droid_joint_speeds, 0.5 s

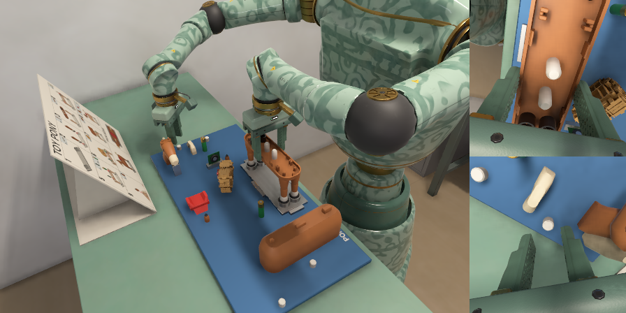R joints 87 47 -88 87 -129 99 -125, 545 -290 60, 0 0 -100, 71 70 0, 29. L joints 102 11 -97 107 121 -100 36, 392 -12 125, 0 0 -100, 100 -1 0, 57. Torso joints 283. Base. Camera 740 539 657, -32 -70 -64, -87 48 -8

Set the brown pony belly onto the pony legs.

[-0.11, -0.04, 0.00, -0.07, -0.01, -0.12, 0.04, 0.74, 0.00, 0.00, 0.00, 0.00, 0.00, 0.00, 0.00, 0.57, 0.000, 0.000, 0.000, 0.000]
